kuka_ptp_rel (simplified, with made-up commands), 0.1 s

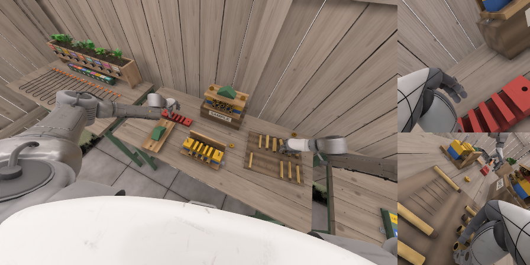R joints 47 66 -102 68 -3 36 40, 567 -426 37, 17 0 -99, 18 98 4, 3, tips 16 37 134, 19 63 136, 7 49 68, -11 47 60. L joints 53 51 -92 75 29 -19 67, 727 306 60, 3 -1 -100, -96 28 -4, 68, tips 12 -9 134, 25 -94 135, 7 -93 135, -11 -43 72. Torso joints 904. Base. Camera 127 12 770, 54 11 -83, 19 -98 0

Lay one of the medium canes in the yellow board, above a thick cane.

R: PTP_REL {A1 1.49, A2 2.31, A3 -0.27, A4 4.85, A5 -1.37, A6 -2.29, A7 2.14}
R: GRIP(0.0)
L: GRIP(68.2)
